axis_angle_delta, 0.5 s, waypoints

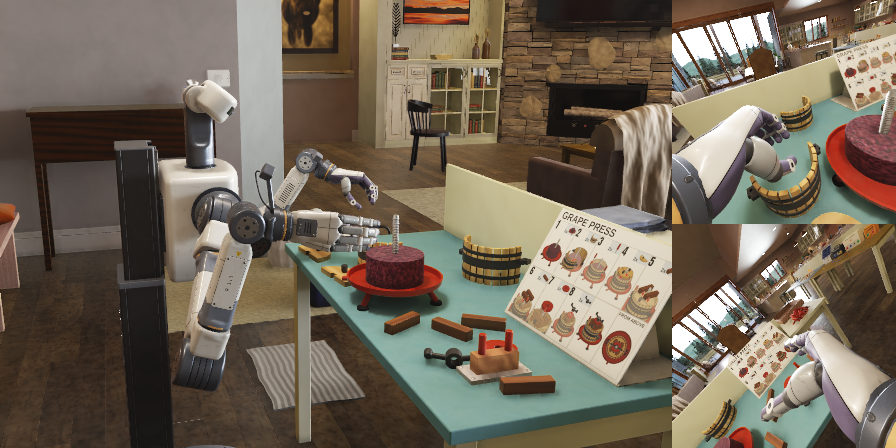R 294 -469 354, 82 53 -21, 55 -83 4, 96, tips 15 -12 123, 21 106 124, 4 106 125, -13 107 122, -28 104 102. L 567 205 229, 28 -47 -84, -93 8 -35, 30, tips 16 -26 123, 21 -71 125, 4 -72 125, -12 -74 122, -27 -76 109. Base. Camera -156 -1794 714, 29 92 -25, 95 -30 0

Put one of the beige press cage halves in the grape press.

right position: 0.0 0.0 0.0
left position: -0.9 1.6 -9.2; rotation: 0.94 -0.33 -0.12 14.1; gripper: 3.8; thumb: 0.0 0.6 0.1; index: 0.0 -0.3 0.0; middle: 0.0 -0.1 0.0; ring: 0.0 0.0 0.0; little: 0.0 -0.1 0.0
